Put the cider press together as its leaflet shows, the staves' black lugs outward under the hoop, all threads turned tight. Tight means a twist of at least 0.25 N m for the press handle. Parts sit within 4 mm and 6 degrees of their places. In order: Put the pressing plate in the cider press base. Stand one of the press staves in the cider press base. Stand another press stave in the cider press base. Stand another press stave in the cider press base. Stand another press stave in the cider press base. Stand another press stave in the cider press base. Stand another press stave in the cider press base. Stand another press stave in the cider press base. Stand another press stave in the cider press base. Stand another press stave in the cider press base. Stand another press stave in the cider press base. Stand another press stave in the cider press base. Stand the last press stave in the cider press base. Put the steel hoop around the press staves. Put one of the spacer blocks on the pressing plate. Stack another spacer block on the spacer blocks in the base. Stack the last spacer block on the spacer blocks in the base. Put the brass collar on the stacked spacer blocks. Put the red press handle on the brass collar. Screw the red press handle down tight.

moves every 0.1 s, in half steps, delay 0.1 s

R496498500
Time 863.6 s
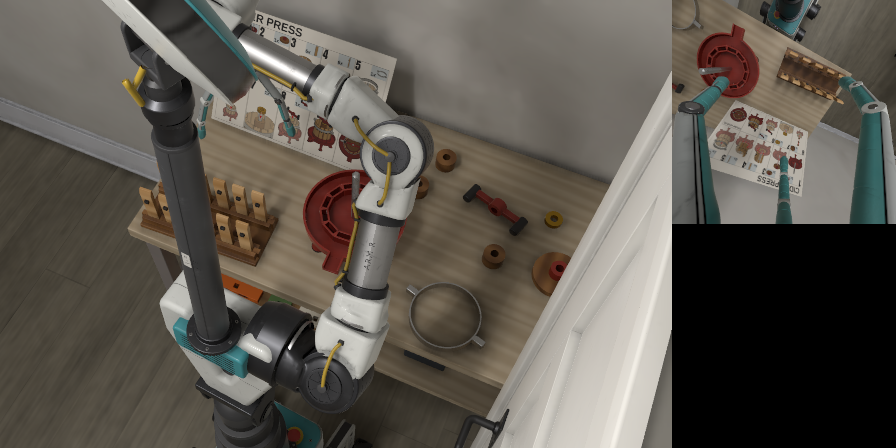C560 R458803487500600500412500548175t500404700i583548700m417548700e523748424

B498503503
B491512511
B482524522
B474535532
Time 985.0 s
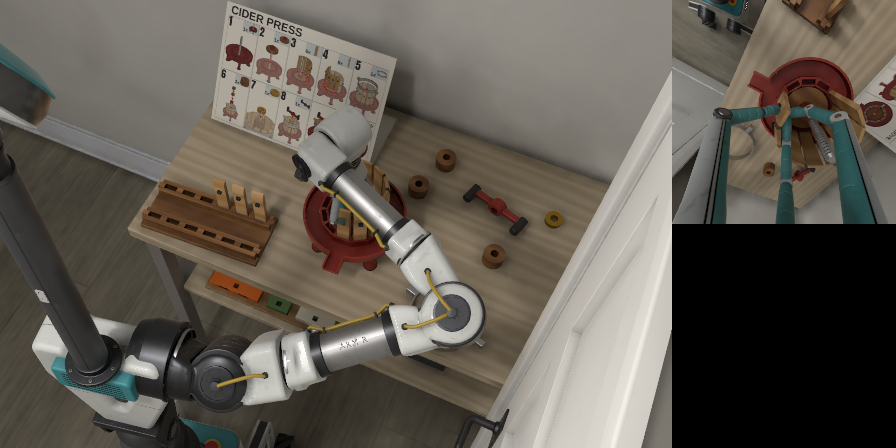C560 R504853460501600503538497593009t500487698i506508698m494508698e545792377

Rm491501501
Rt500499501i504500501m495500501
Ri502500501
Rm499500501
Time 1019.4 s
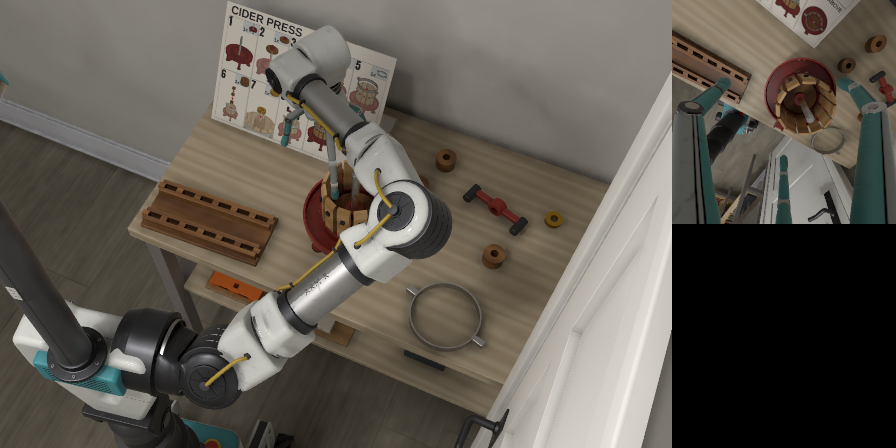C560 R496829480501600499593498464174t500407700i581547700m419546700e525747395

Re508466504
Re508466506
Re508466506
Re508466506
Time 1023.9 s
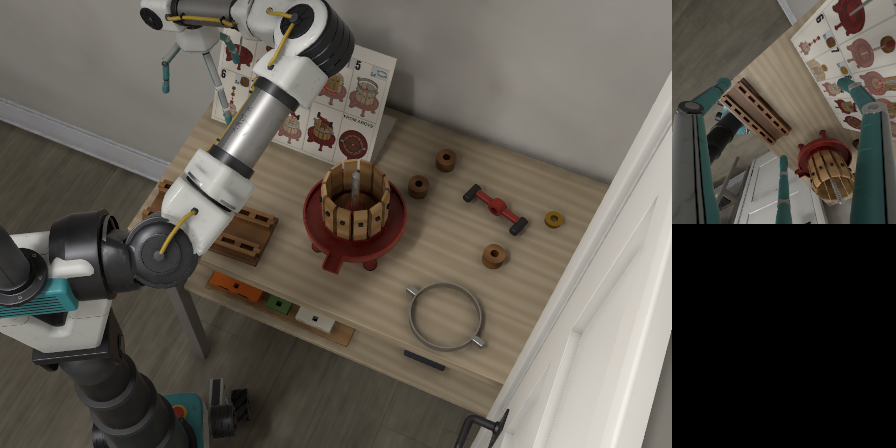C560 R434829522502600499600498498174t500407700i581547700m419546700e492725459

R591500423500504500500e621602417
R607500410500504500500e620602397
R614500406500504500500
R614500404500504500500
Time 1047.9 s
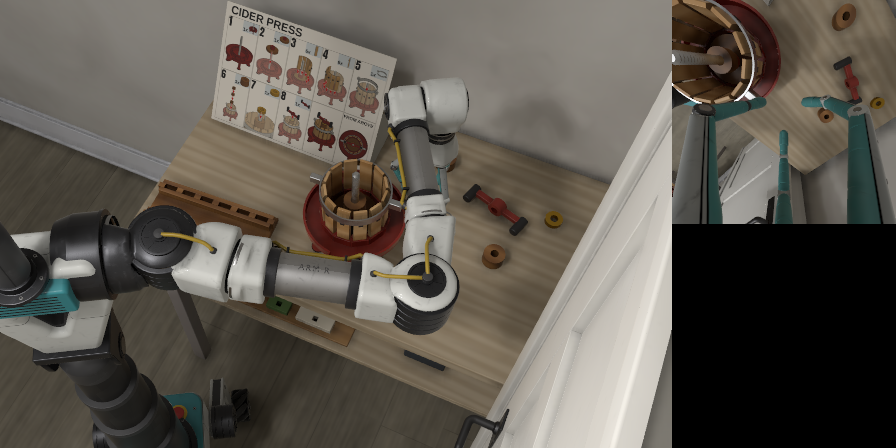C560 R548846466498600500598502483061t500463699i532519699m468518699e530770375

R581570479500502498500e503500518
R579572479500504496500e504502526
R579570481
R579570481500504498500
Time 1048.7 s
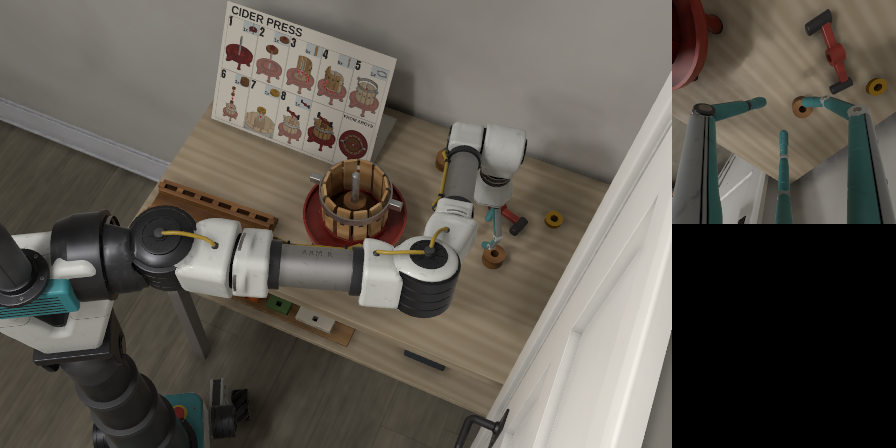C560 R577871460499600499598501479061t500463699i532519699m468518699e531770384

R555548485502502498500
R533526490
R514510493
hold
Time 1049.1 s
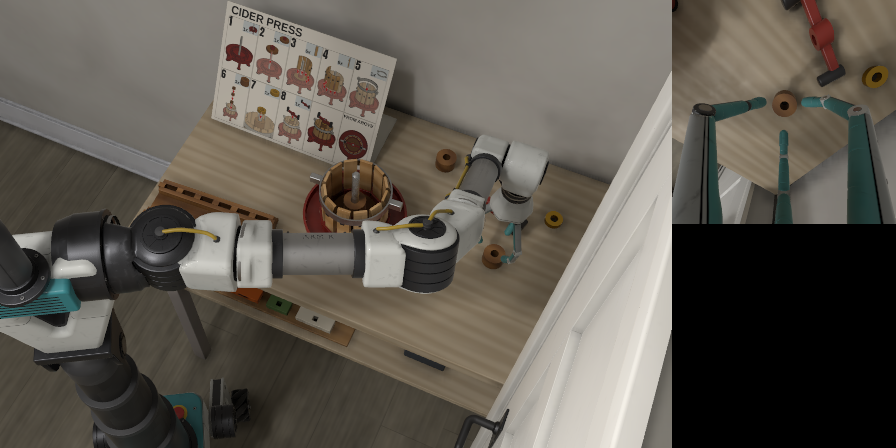C560 R587880457499600500598501478061t500463699i532519699m468518699e531770393

R496496496500500498500
hold
hold
hold
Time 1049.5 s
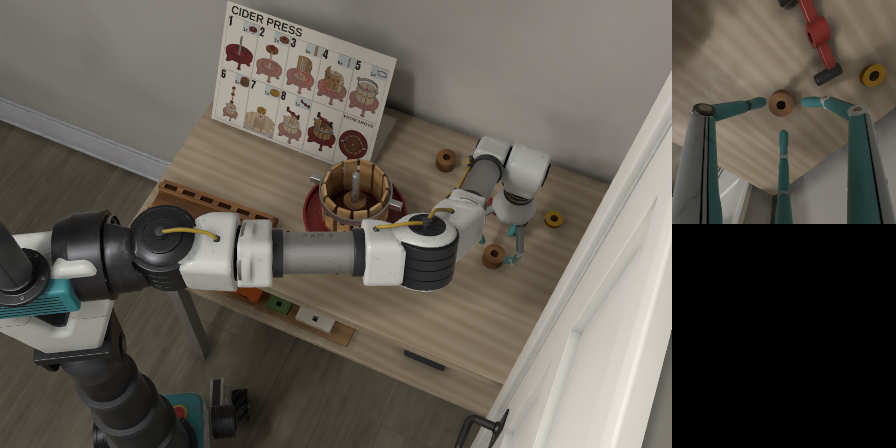C560 R588881457500600500598500478061t500463699i532519699m468518699e531770393

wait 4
R490496495
hold
hold
hold
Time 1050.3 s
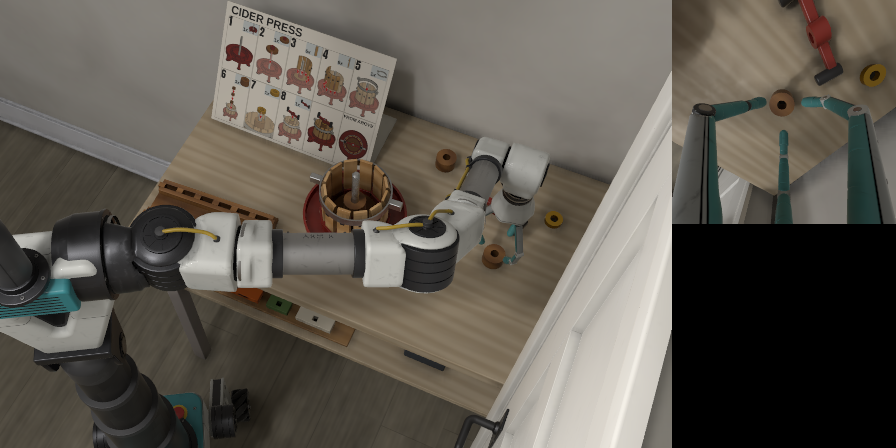C560 R588881457500600500598500478061t500463699i532519699m468518699e531770392

hold
R492512498
R488530495
R490544495
R492546496
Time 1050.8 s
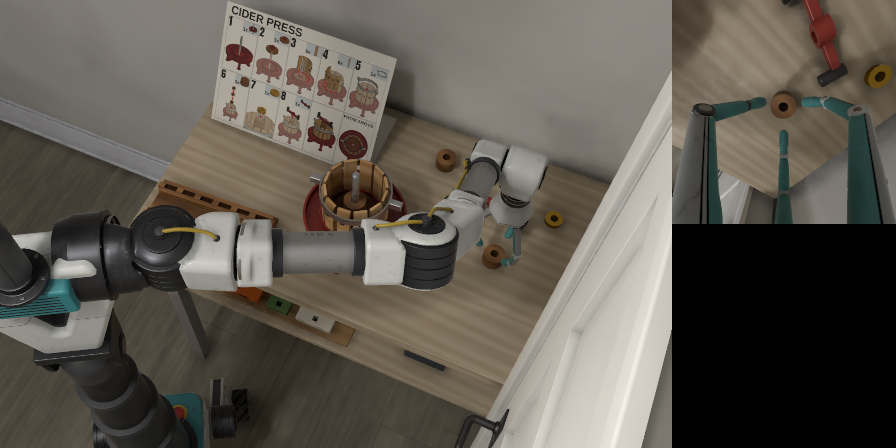C560 R587883457500600500598500478061t500463699i532519699m468518699e531770393

R494540496
R492532496
R492518496
hold
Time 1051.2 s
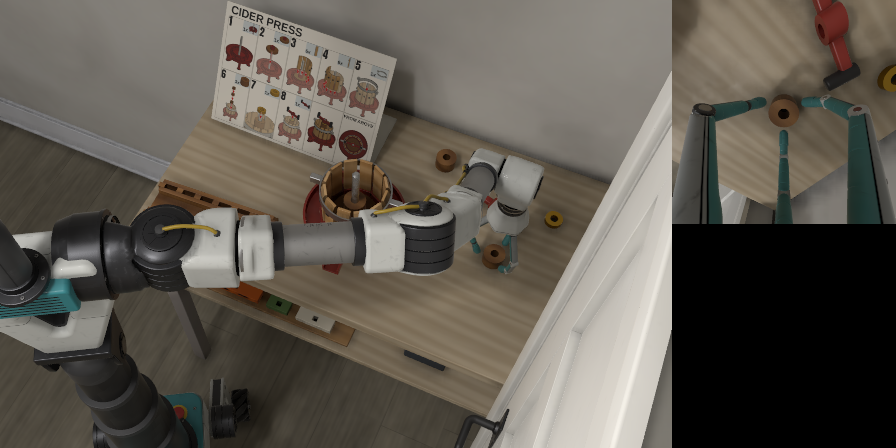C560 R587892457500600500598500478061t500463699i532519699m468518699e531770399

hold
Rt500502500i498499500m502499500
Rt500508500i493496500m507496500
Rt500503500i495497500m505497500
Rt500517496i478487494m522488494
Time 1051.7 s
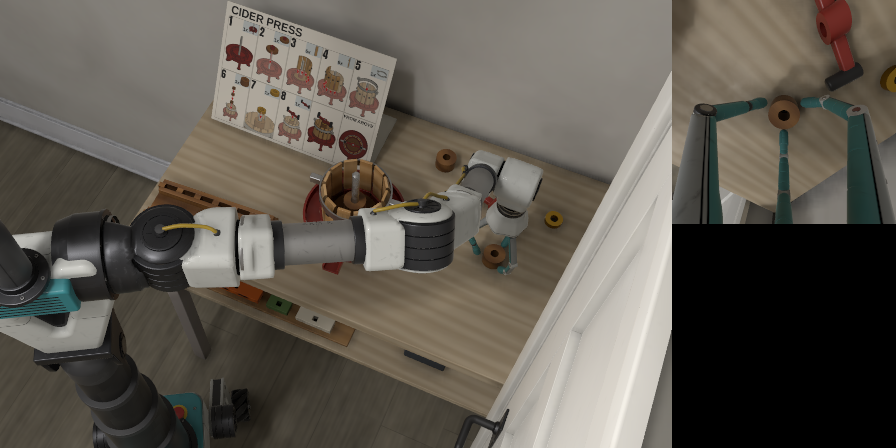C560 R587893457500600500598500478055t500466699i529517699m470517699e531770400

Rt500503500i498499500m502499500
Ri499499501m501499501
Rt500515496i482488494m518488494
Rt500530490i464478484m536478484
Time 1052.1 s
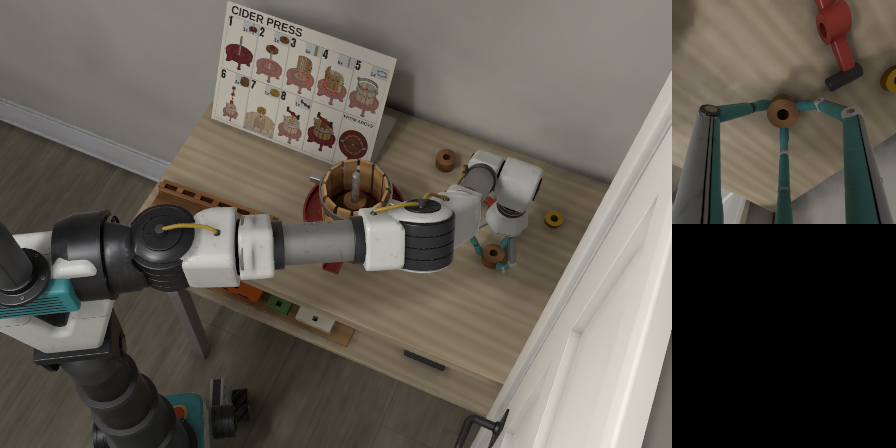C560 R587892457500600500598500478043t500470699i523514699m476514699e531770400

R492492496t500532489i463477482m538478482
R490472497t500527492i468479486m532480486e502492506
R482450499t500523493i471480488m529481488e503488482
R460424504t500521494i474481489m526482489
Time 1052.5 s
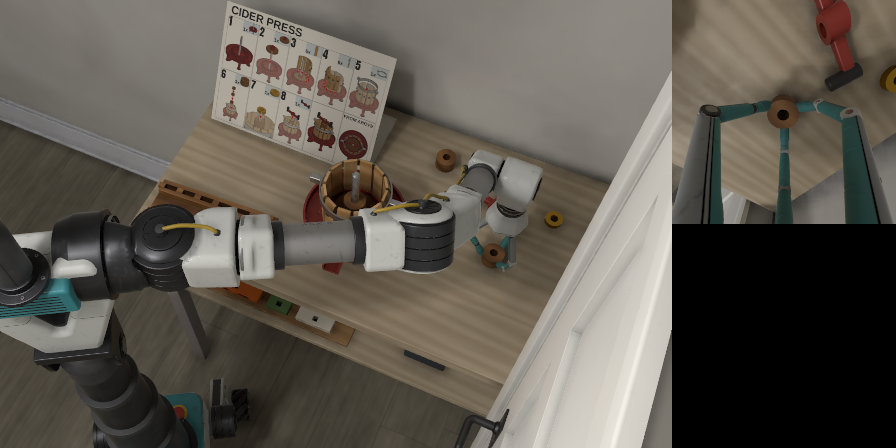C560 R587892457500600500598500478038t500473698i521514698m479513698e531769399

R436408506500498502500t500520494i476482490m525483490
R415398513500496500500t500519495i477483491m524484491
R405394517m523484491
R399394520500496500500m524484491
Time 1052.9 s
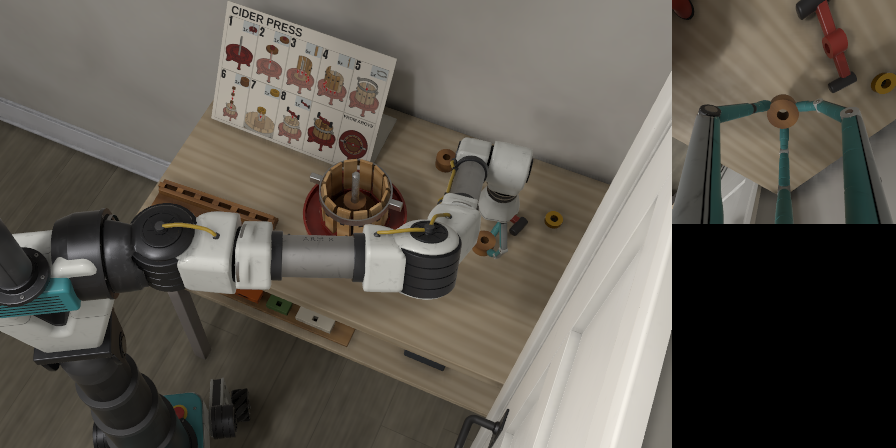C560 R579878459500600500598500479039t500472698i521513698m479513698e531767387

R399394522500496502500
R399396522500496502500
R397396522498496502500e497500480
R397398522498496500500
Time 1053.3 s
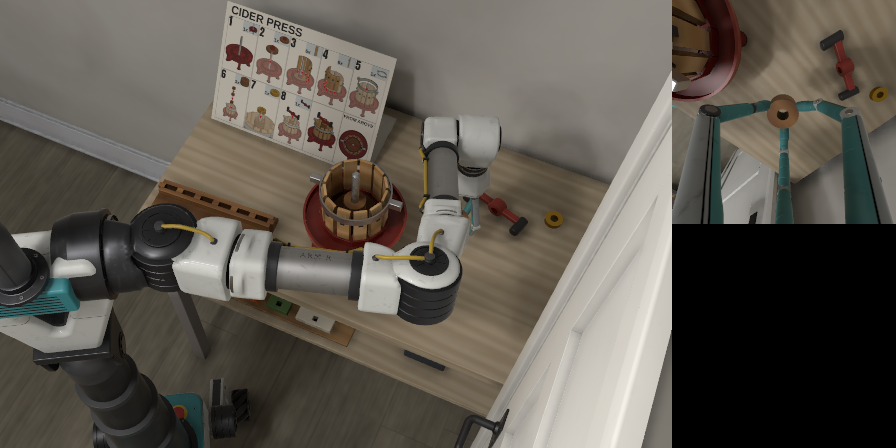C560 R562861462500600501598500481039t500472698i521513698m479513698e530765377

R395398522500496500500i478482491m523484491
R393404522500494502500
R386408523
R382416525498496502500e504500526
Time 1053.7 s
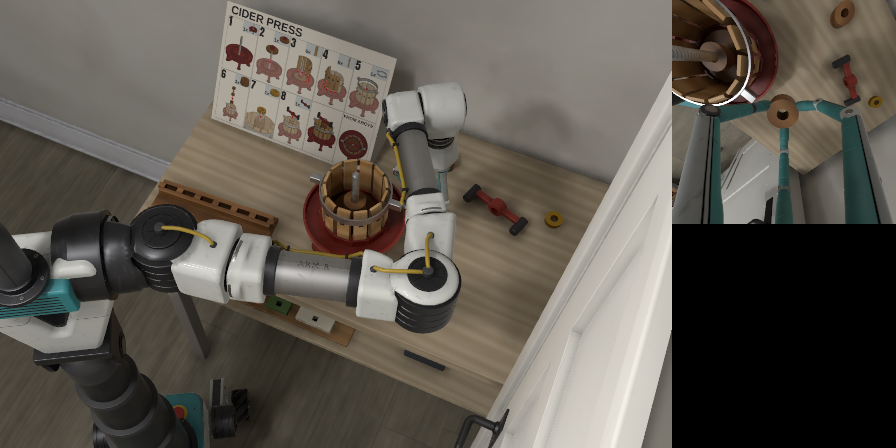C560 R547846466501600501599499483039t500472698i521513698m479513698e530765374

R380422527498496502500e506504534
R380434527e508502541
R384446525500496502500m522483491e506502542
R401470520500496500500
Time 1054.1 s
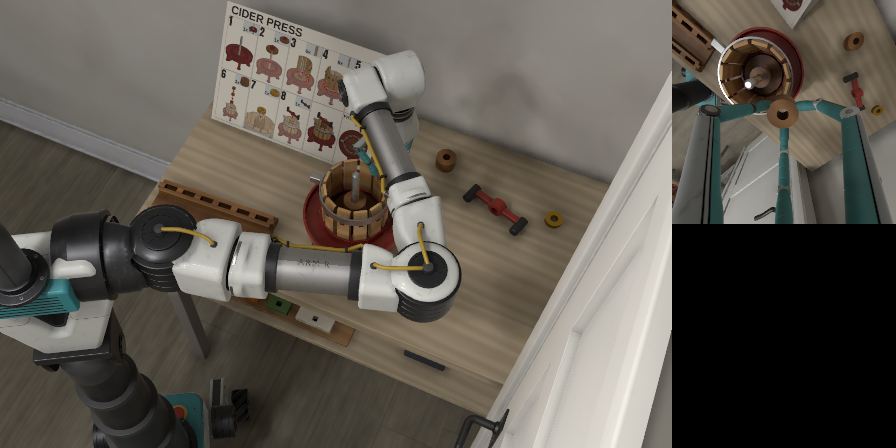C560 R525831471500600500599500486039t500472698i521513698m479513698e530765379

R423490516
R454500507
hold
R492498498500500502500
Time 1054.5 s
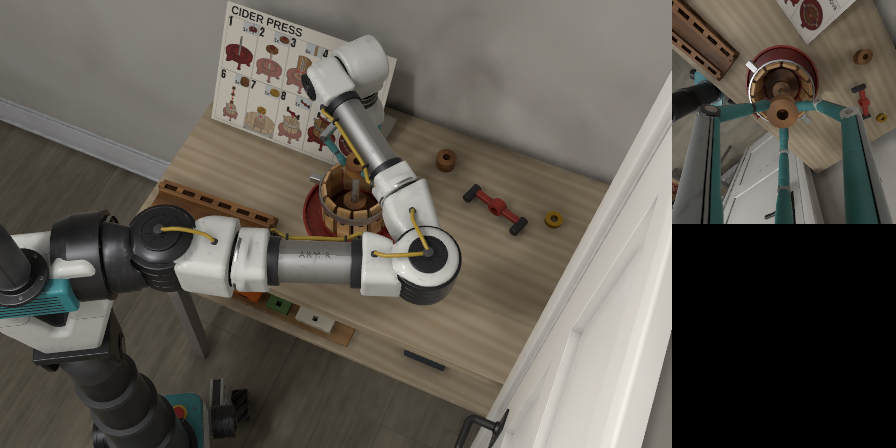C560 R511828474501600500599499488039t500472698i521513698m479512698e531764385

hold
R498498498
hold
hold
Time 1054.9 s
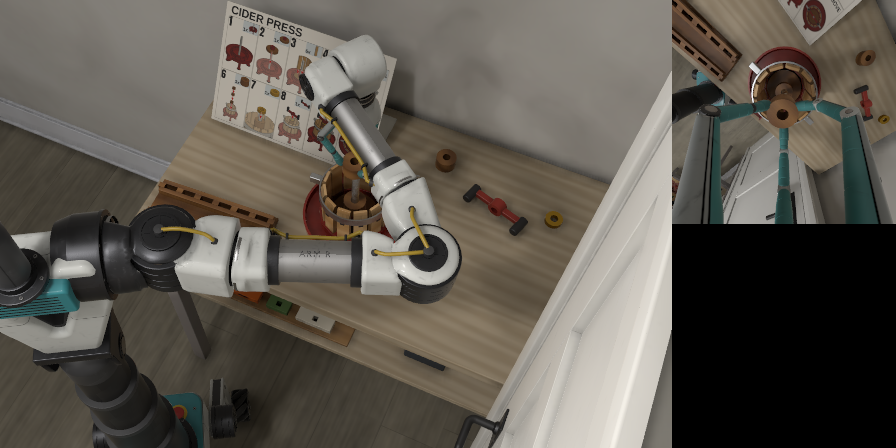C560 R510828474500600500599500488039t500472698i521513698m479512698e531764385

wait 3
Ri479482491m521483491
R500498498
hold
Rt500521494i477481490m522482491
hold
R498496500t500522494m523482491
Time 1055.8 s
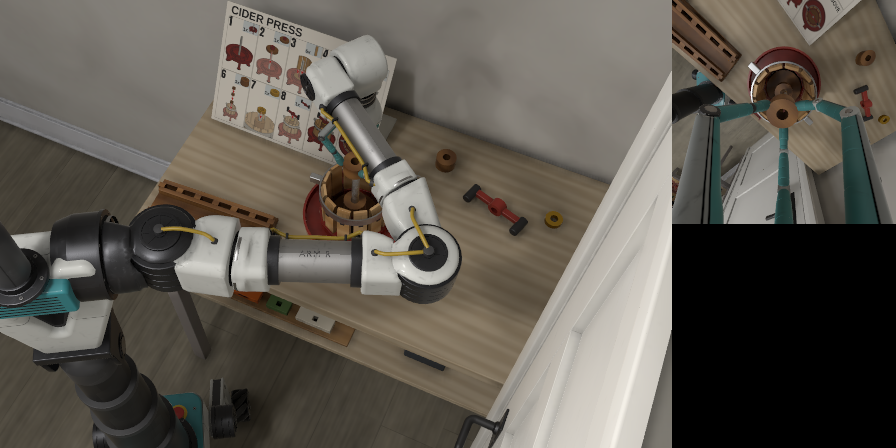C560 R510828474500600500599500488039t500471698i521512698m479512698e531764385

Rt500524493i476481489m525482489
hold
R498504498
R502516498500500502500i475480489m525481489
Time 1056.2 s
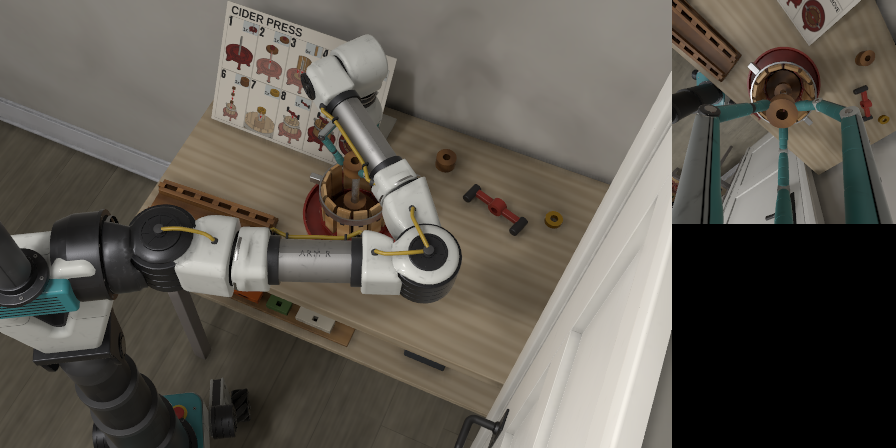C560 R510828474500600500599500488038t500471698i521512698m479511698e531764385

R504526496
R502528498
R500536496
R498546498
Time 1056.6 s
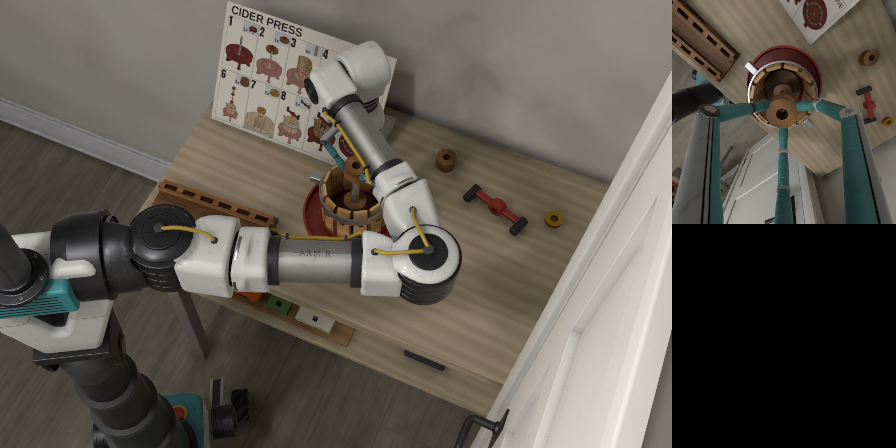C560 R511832474499600500599501488038t500471698i521512698m479511698e531764385

R498562498
R496576498
R498582498e502504506
R498580498e501504510
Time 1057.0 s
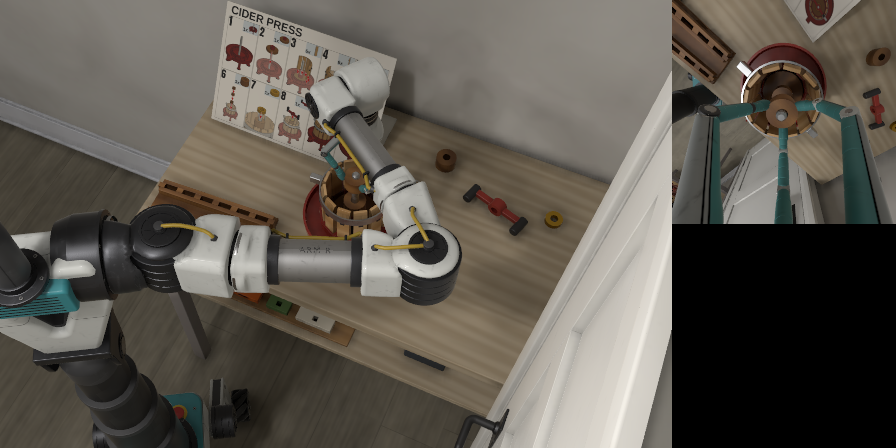C560 R511844474499600499599501488038t500471698i521512698m479511698e531764385

R498568498e502504508
R496552498i475479489e501502510
R496532498
R496516498
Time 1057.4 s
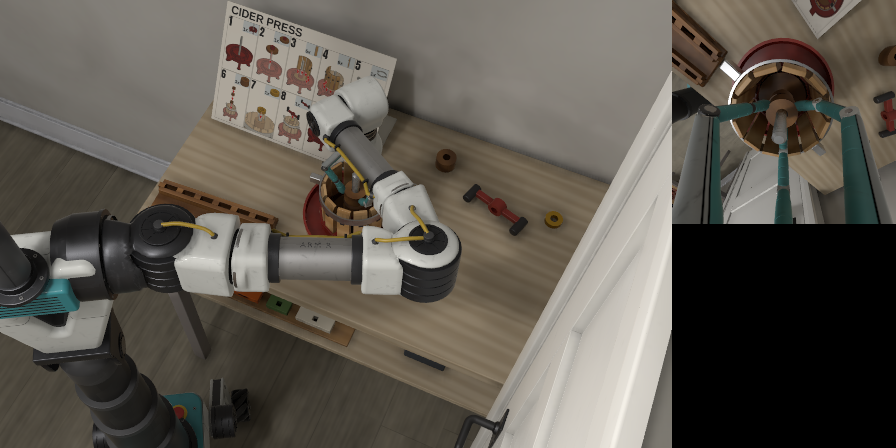C560 R511855474499600499599501488038t500471698i521512698m479511698e531764386

R498504498
Rt500525493i475479489m525480489
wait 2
Rt500513497i487489496m513490496
Rt500501500i500500501m501500500
Rt500499500i501500500m499500500
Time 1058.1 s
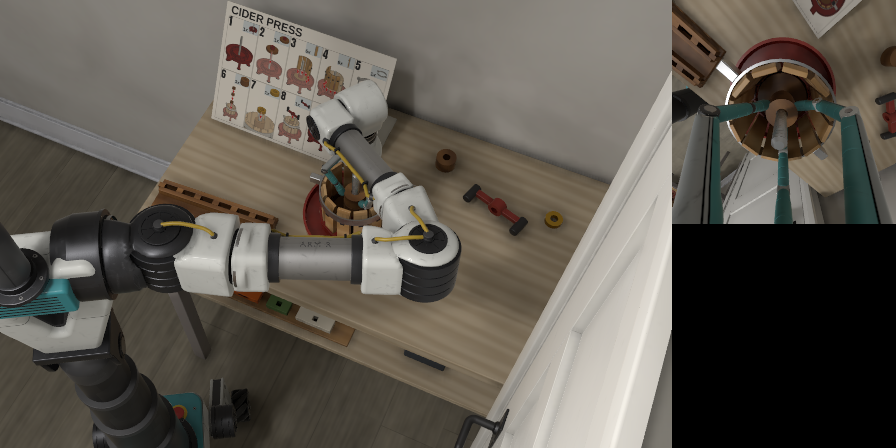C560 R511856474499600500599501488041t500469699i522512699m478512698e531764386

Rt500499500i501500500m499501500
Rm499500500
hold
R498484498
R498462498
R498436498t500495500i506504500m494504500
